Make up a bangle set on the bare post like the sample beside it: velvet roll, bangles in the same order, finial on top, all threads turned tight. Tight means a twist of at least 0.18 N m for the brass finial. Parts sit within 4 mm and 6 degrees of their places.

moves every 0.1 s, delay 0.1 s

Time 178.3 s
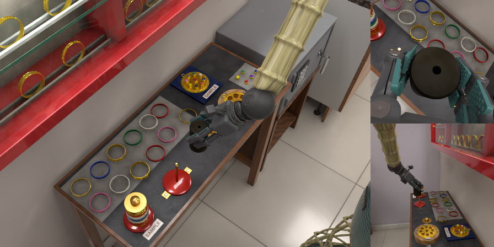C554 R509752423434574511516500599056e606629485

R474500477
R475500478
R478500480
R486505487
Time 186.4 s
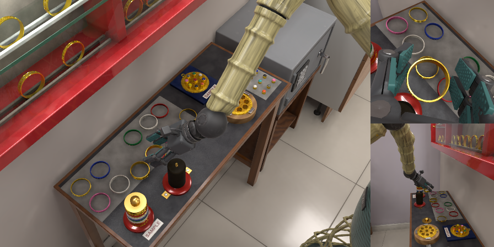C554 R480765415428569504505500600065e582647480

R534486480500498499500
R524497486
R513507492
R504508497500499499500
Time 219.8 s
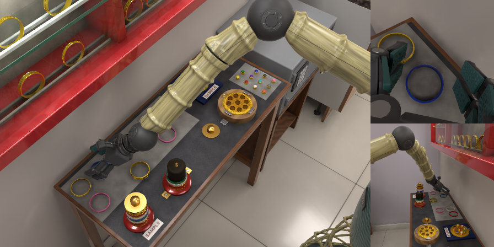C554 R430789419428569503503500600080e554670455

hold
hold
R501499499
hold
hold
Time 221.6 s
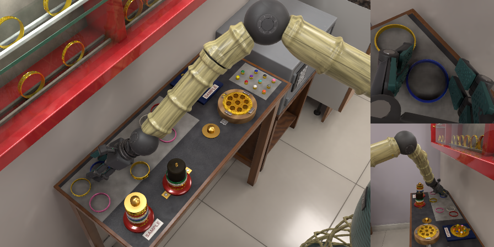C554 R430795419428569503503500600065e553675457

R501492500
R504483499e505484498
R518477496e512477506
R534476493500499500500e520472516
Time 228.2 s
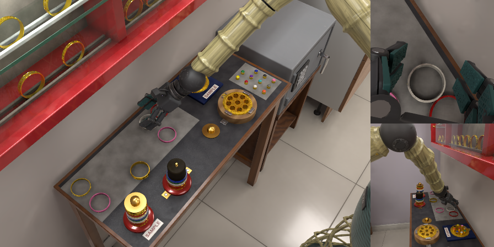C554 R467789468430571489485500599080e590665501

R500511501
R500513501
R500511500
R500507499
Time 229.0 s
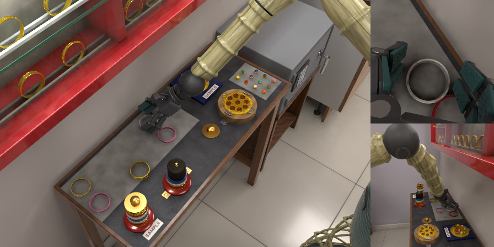C554 R467794468430571489485500599080e589670504

hold
hold
R500498499
R501491499500500500496
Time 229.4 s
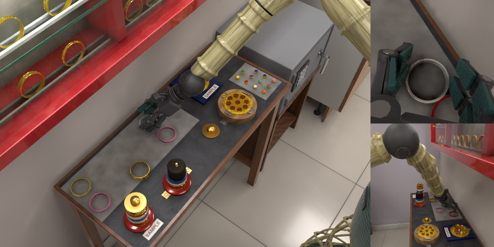C554 R467794468431571489485500599066e589670504

R502483496
R508478482500501500500
R514477466500502500500e502475487
R517476458500503500500e502473485
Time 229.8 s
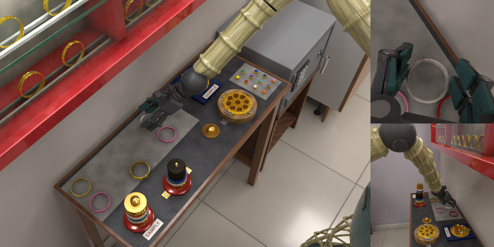C554 R469787463430571490486500599066e591664502

R519476455e502475485
R520476455500502499500e502476485
R519477455500502499500e501476483
R519477455500502500500e499476481
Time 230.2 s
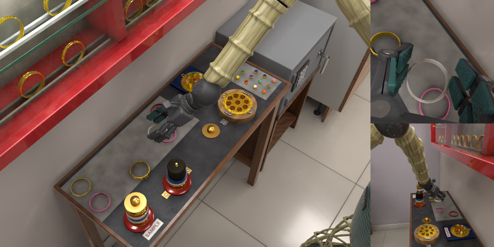C554 R478776444430571493490500599066e592653496

R518476454500502500500e499476479
R519476454500502500500e499476477
R519477455500502500500
R518479457500502500500
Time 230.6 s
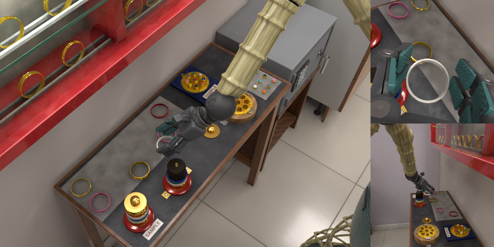C554 R487766424430571495493500600066e592643487

R516485460500502500500
R511496472500502500500
R506506485
R502507494
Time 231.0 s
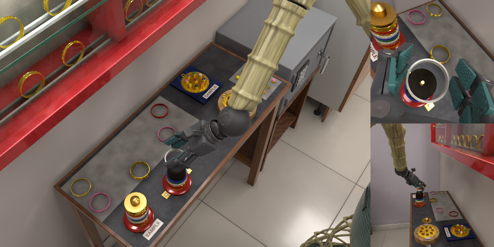C554 R494761409430571498496499600066e590636478

hold
hold
hold
R500506500
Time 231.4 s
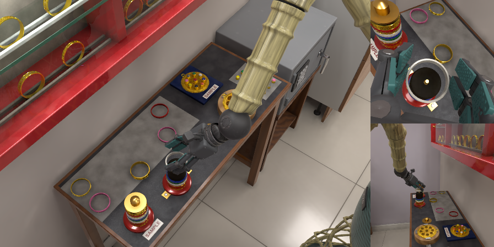C554 R494762408430571497496500600066e588638478

R500513500
R499517500
R499519500e489515503
R500522500e487518504
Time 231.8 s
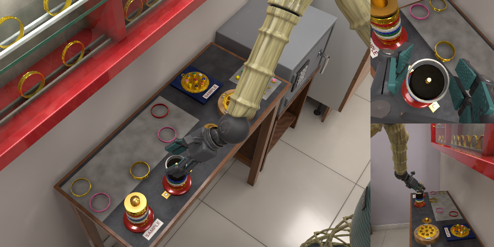C554 R494768408430571497496500600066e586642479

R501525500e486521506
R500521500
R500514500
R500507500
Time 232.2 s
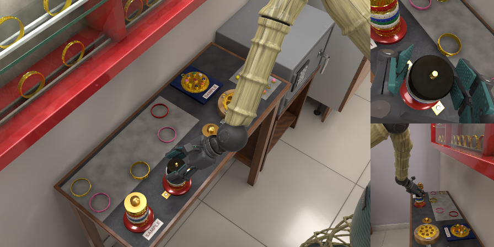C554 R494778408430571497496500600066e580650481

hold
hold
R500501499500500499514
hold
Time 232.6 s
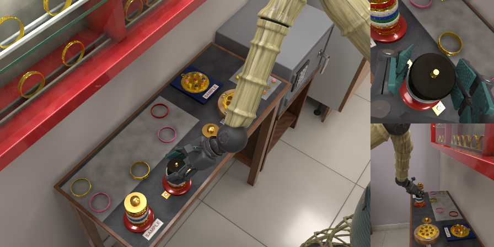C554 R494778408430571497496500600066e579652481

R500501499500500500500
R500500500
R501495500
R500488500
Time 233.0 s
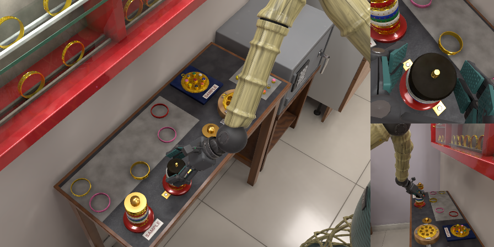C554 R494779408430571497496500600080e579652481

R492485499
R477487498500501501500
R463495498500502501500
R453504498e479506477
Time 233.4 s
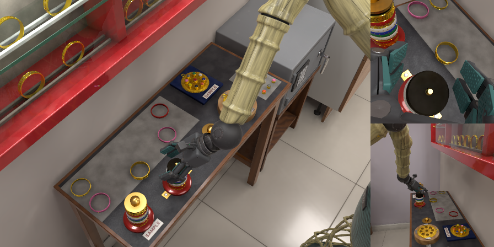C554 R487773408429571498497500600080e580648479

R450508497500502501500
R449508496
R449509496500502501500
R449509497e475516474
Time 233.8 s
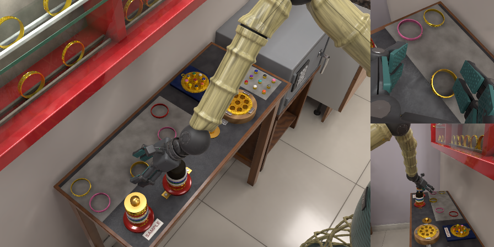C554 R465777406429570500500500600080e570652468

R450510497500502501500e476517473
R450509497500502502500e476519472
R449509497e477520471
R449509497501501501500
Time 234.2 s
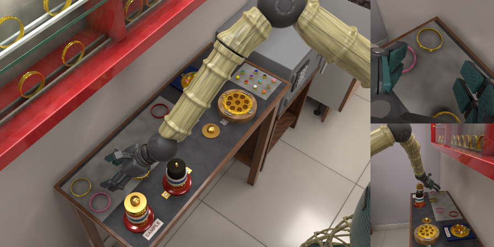C554 R442781405428569502503500600080e559659455

R451509496501502502500
R454509497500502502500
R464510498
R478511499500501501500
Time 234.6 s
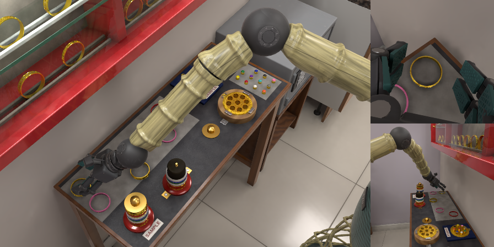C554 R421786403427569503505500600080e550670441

R489508499
R496503500
hold
hold
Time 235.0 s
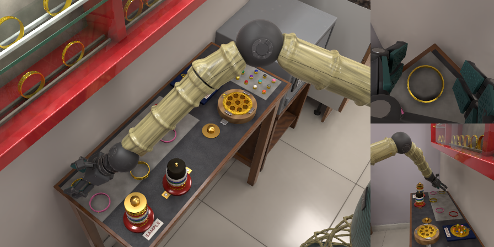C554 R417789403427568504506500600080e547675437

hold
hold
R500506500
R500511500
R500514500
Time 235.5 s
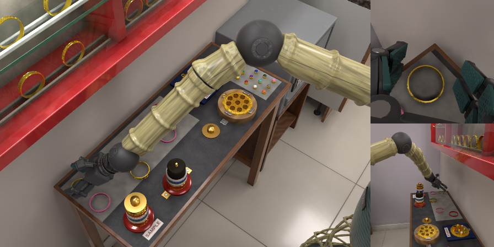C554 R417790402427568504506500600080e546676438

R499511500
R500506500
hold
hold
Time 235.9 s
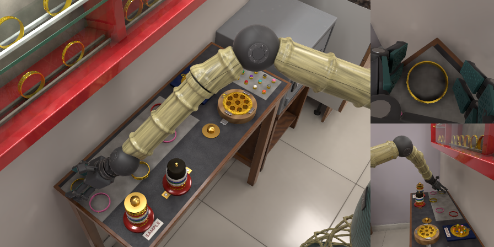C554 R416794403427568504506500600080e545680438

R500500500500500500483
hold
hold
hold
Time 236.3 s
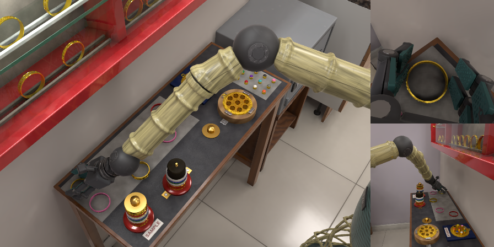C554 R416794403427568504506500600066e545680439

R501498499
R501491499500500500496e502491496
R504484500e504484497
R519480501
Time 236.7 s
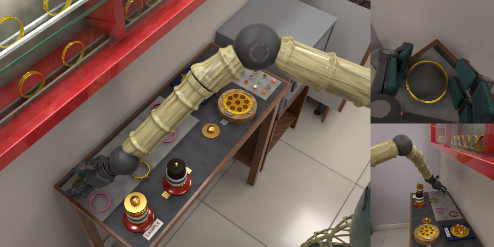C554 R417792403427568504506500600065e546679438

R536478503500501500500
R546479504
R549480503500501499500
R550480503500501499500
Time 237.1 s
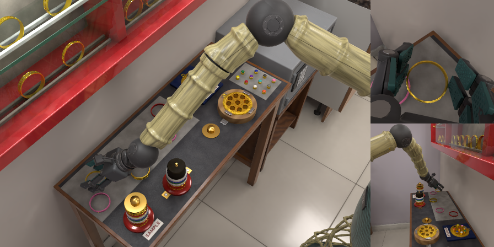C554 R433783404426568505506500600065e552667447

R550479503e526469522
R550480503500501499500e526470519
R550480503e526472519
R550480503500501500500e527473519
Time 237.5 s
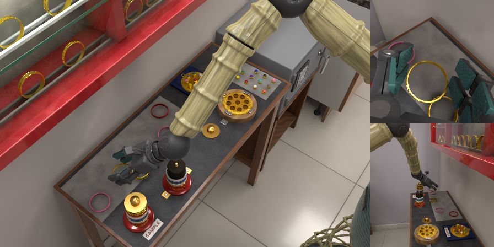C554 R455773405427568506508500600065e563654458

R550480503500501500500
R551480503500501499500
R550481503500501499500
R548484503500501499500
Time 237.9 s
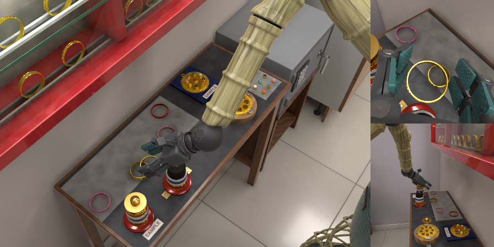C554 R477764407427568506509500600065e576642467

R543488503500502499500e524482510
R530498502e513491505
R516508501
R505508501
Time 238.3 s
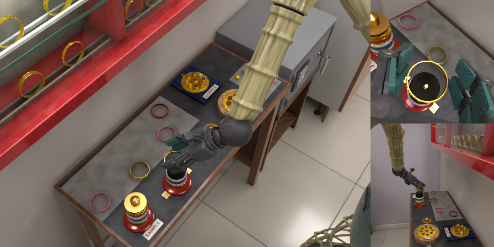C554 R493761408427568507510500599065e586636472

hold
hold
hold
R500508499
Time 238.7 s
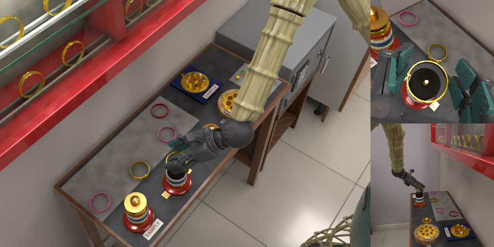C554 R494762409427568508511500599065e585637473

R500516500
R500522500
R500524500
R500523499
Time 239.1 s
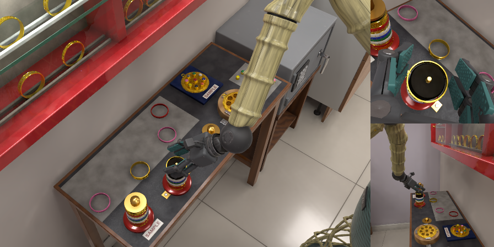C554 R494770409427568508511500599065e582642474

R500518500
R500509500
Re498501498
hold
